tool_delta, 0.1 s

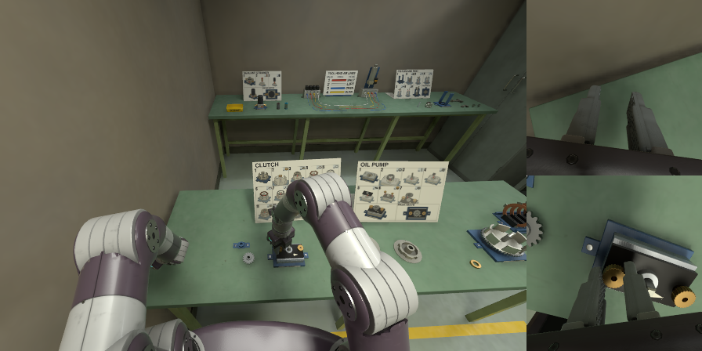R 66 740 402, 0 100 0, 84 0 54, 24. L -389 677 347, -63 70 32, 45 0 89, 32. Base. Camera 1665, 0 66 75, 100 0 0

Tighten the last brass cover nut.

R500500500500500500491 L500500500500500500500 B500500500
